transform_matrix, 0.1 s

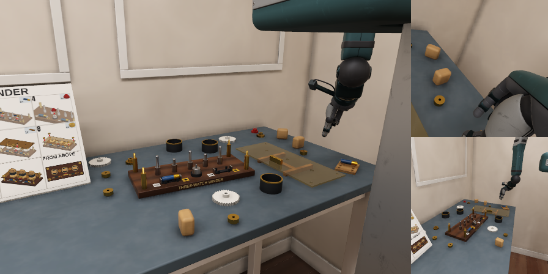R 493 -204 122, 20 15 -97, 70 -72 3, 13, tips 15 28 124, 15 68 126, 6 43 74. Base. Camera -297 356 385, 93 -20 -31, -21 -98 1
matrix: 0.691 0.696 0.197 0.493 0.680 -0.718 0.150 -0.204 0.246 0.030 -0.969 0.122; gripper: 0.013; thumb: 0.015 0.028 0.124; index: 0.015 0.068 0.126; middle: 0.006 0.043 0.074
base: 0.000 0.000 0.000

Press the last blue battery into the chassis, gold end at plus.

matrix: 0.755 0.624 0.200 0.479 0.615 -0.780 0.114 -0.259 0.228 0.037 -0.973 0.122; thumb: 0.015 0.028 0.125
